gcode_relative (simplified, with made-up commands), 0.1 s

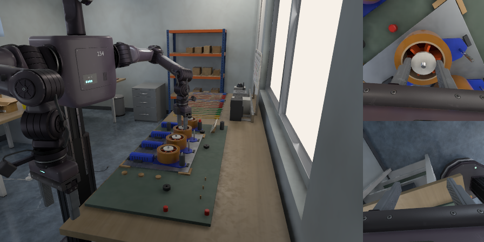R 441 -423 179, 0 0 -100, -100 0 0, 84. L 308 413 87, 0 0 -100, 91 -42 0, 45. Base. Camera 920 -697 551, -46 83 -32, 88 48 -1

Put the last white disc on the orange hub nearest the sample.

T2 G91 G1 X0.0 Y0.0 Z0.0 A0.0 B0.0 C0.0 S59.7
